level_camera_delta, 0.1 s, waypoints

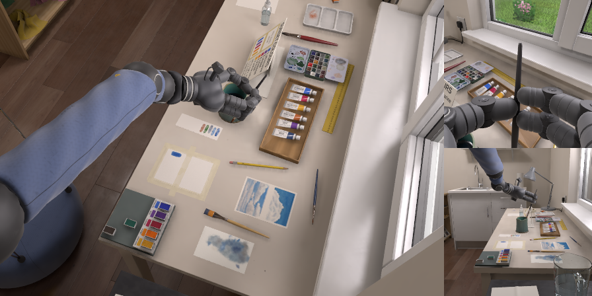R 114 842 676, 87 41 28, 30 1 -95, 0, tips 0 -12 158, 15 8 161, -15 9 161. Base. Camera 1823, 3 85 52, 100 -4 0

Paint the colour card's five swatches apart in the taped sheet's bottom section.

R489503413499507506500t500519482i500488493m500490496 B500500500
